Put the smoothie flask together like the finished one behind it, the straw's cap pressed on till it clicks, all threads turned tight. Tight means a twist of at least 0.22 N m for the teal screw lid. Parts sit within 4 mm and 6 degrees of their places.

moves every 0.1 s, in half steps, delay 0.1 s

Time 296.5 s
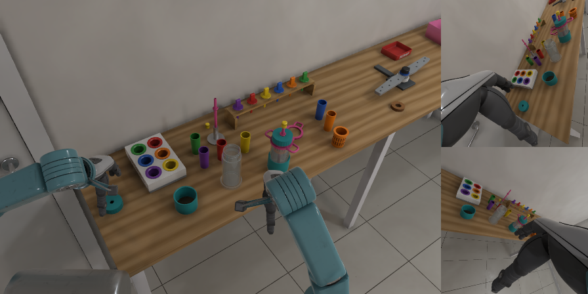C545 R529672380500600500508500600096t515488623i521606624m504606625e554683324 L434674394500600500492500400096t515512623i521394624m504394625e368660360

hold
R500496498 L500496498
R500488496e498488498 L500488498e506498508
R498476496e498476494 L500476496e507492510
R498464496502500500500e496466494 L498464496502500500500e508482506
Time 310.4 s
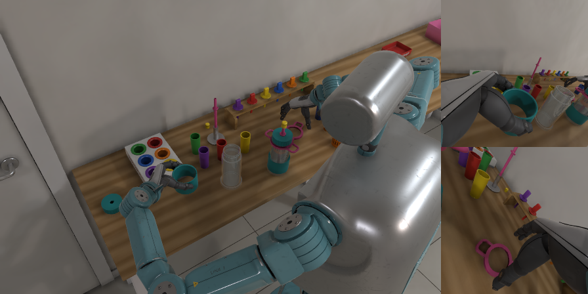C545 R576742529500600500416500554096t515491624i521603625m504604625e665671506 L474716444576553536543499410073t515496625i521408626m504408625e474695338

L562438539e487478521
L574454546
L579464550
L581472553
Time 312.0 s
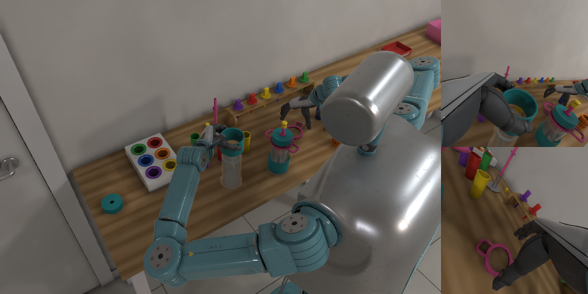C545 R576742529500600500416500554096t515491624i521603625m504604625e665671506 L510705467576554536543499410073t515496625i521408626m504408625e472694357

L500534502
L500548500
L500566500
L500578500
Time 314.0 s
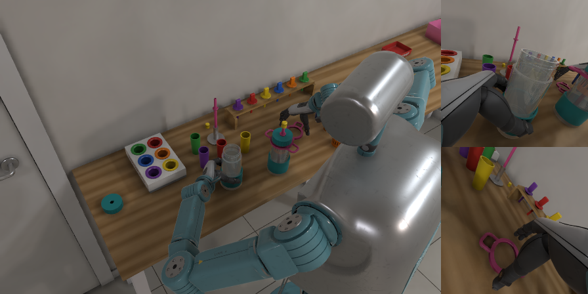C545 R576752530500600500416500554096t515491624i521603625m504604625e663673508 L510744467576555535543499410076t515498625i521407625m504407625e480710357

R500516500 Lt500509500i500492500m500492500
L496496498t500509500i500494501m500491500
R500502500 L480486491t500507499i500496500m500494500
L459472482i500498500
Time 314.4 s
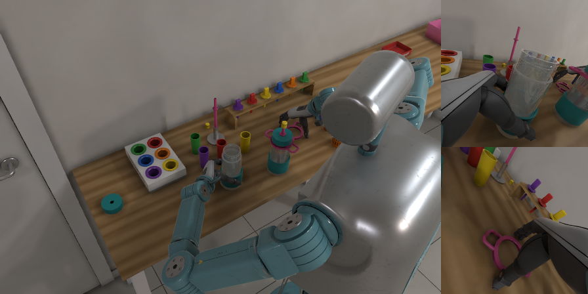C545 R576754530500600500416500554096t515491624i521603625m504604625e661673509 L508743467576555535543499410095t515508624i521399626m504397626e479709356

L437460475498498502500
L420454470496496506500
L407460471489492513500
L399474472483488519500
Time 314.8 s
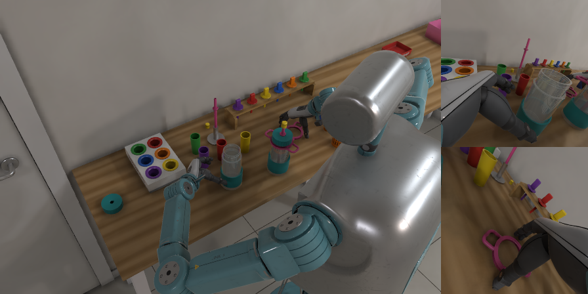C545 R576754530500600500416500554096t515491624i521603625m504603625e661673509 L492735460572560536546497411096t515509624i521397625m504397626e475702350

L397480476479486525500
L397484478478484527500
L399486480478484527500
L399488480476484527500e484456507
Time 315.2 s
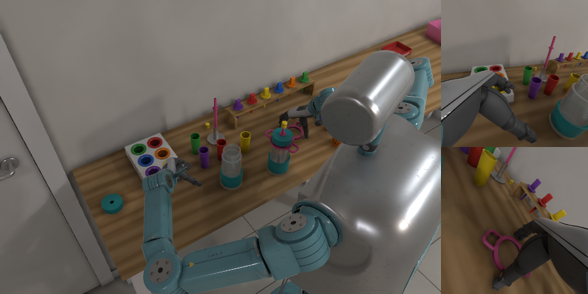C545 R576754530500600500416500554096t515491624i521603625m504604625e661673509 L470732455555577532557494418096t515509624i521397625m504397626e471693348

Rm500499500 L399488480476484527500
R500502500500500500500 L397486482478484529500
L399488482478484529500
L401488481478482529500
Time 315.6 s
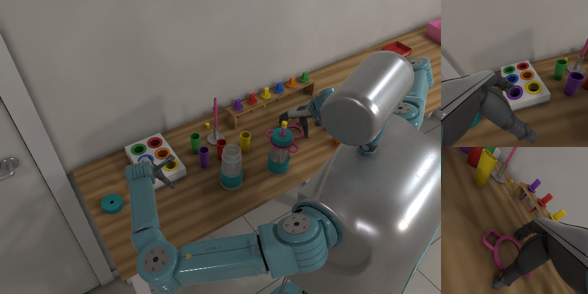C545 R576755530500600500416499554096t515491624i521603625m504603625e661674509 L450730451538589525566493425096t515509624i521397625m504397626e469687351

L401488481476482527500
Rm500500501 L399488482476484527500
L399490482476484529500
L403498483478484529500
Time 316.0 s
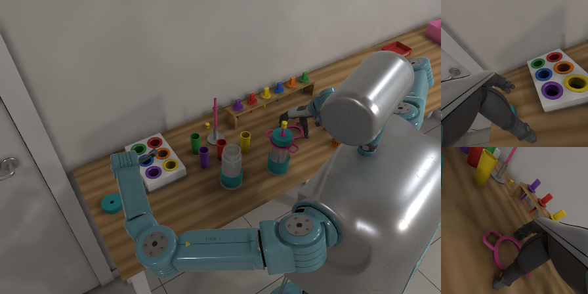C545 R576754530499600500416499554096t515491624i521603625m504603626e661674509 L425727446514598510577495436096t515509624i521397625m504397626e468680359

L417526485483486525500
L433552488485490519500e506504542
L460560494491494512500e506514530
L486550499
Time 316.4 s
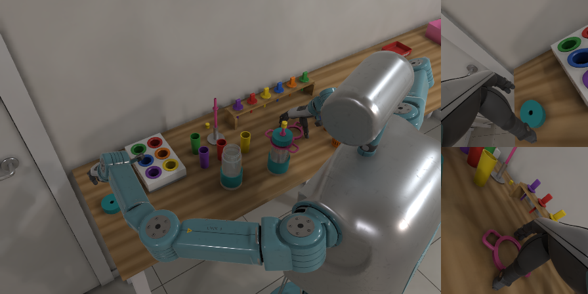C545 R576754530499600500416499554096t515491624i521603625m504603626e661674509 L410734443501600500582499443096t515509624i521397625m504397626e469680366

L500532502
hold
hold
Rm500500499 L500502500
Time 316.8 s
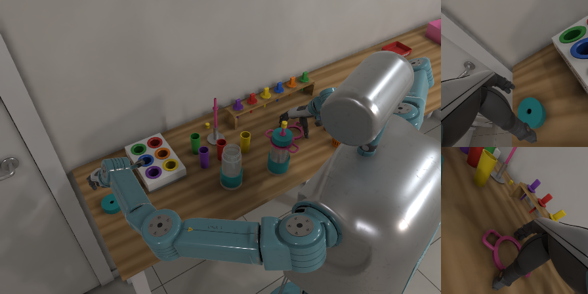C545 R576754530499600500416499554096t515491624i521603625m504603626e661674509 L410739443500600500582500443096t515509624i521397625m504397626e470683368

R500502500t500504500i500496500m500498499
Rt500510501i500490501m500493500
Rt500513500i500487500m500487500
Rt500510500i500490500m500487501
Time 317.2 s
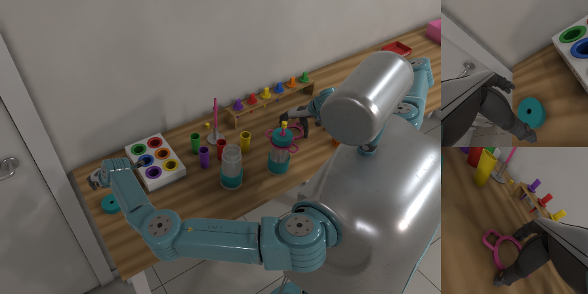C545 R576754530499600500416499554080t515500625i521593626m504597625e661674509 L410739443500600500582500443096t515509624i521397625m504397626e470683368

Rt500503500i500497500m500494501
Rt500499500i500502500m500495500
Rt500508500i500496500m500499500
Rt500515500i500491500m500498500
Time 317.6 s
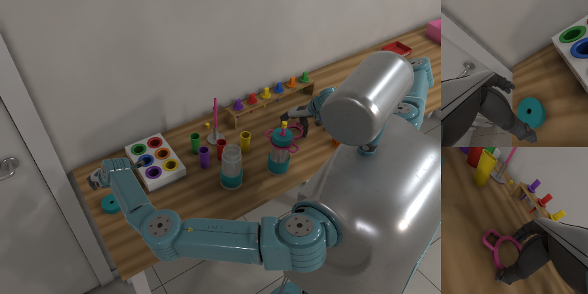C545 R576754530499600500416499554075t515501624i521592626m504591625e661674509 L410739443500600500582500443096t515509624i521397625m504397626e470683368

R500498500t501520500i499488500m500496500
R500480500t501518500m500495500
R500454500i499488500
R500426500
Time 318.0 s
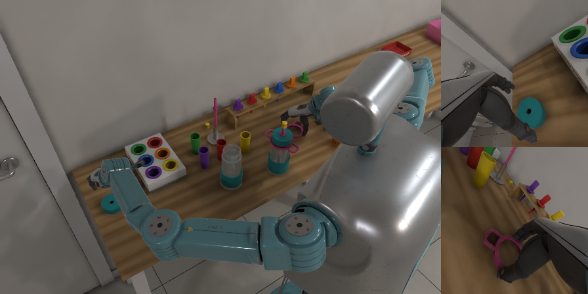C545 R576752530500600500416500554071t515505625i521591625m504591625e662673508 L410739443500600500582500443096t515509624i521397625m504397626e470683368

R498406502
R496396500
R492396498500502500500
R476402491498504500500
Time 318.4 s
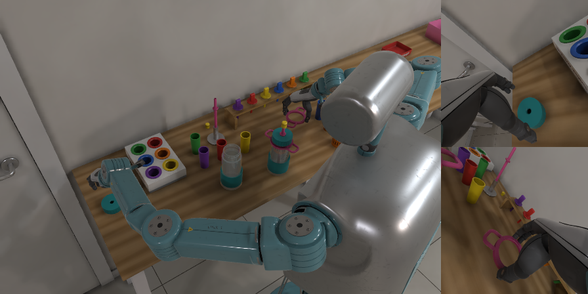C545 R575732530500600500416499554071t515505625i521591625m504591625e666670506 L410739443500600500582500443096t515509624i521397625m504397626e470683368

R457412484494506500500
R433434476492510498500 L500500500
R416456469490514497500e413482547
R406474465490516499500
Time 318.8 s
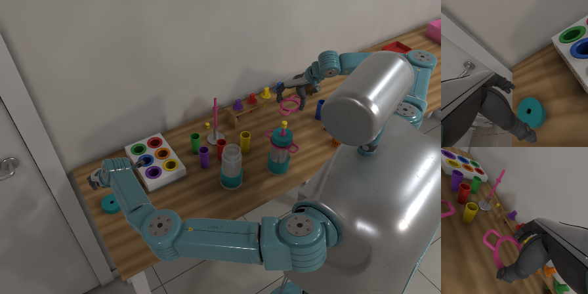C545 R565715526500600496419503559071t515505625i521591625m504591625e660667510 L410739443500600500582500443096t515509624i521397625m504397626e470683368

R404484461492516500500
R406490455492516500500
R409490449494516500500
R413490441496518498500
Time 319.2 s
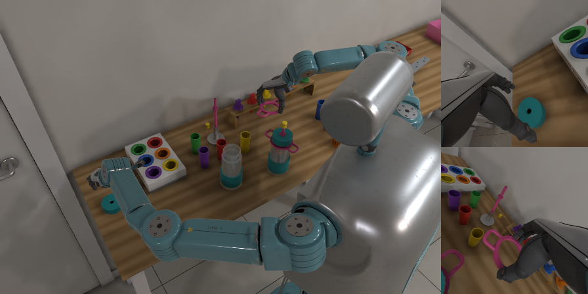C545 R542711515500599489428508569071t515505625i521591625m504591625e632664519 L410739443500600500582500443096t515509624i521397625m504397626e469683368

R417490435496518498500
R422488430498518498500
R428488426500518498500
R434490418504518498500
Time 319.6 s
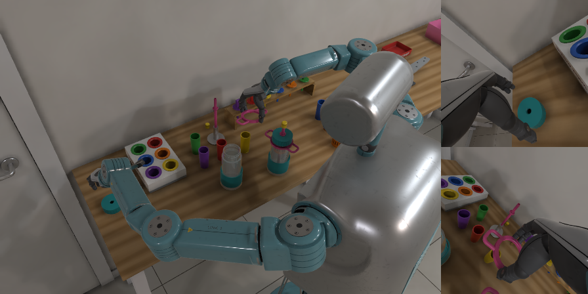C545 R527709502501599487437511577071t515505625i521591625m504591625e614662518 L410739443500600500582500443096t515509624i521397625m504397626e469683368

R441490413506518498500e392474464
R451488407510518501500e394472454
R459488404512518501500
R465494404512518501500
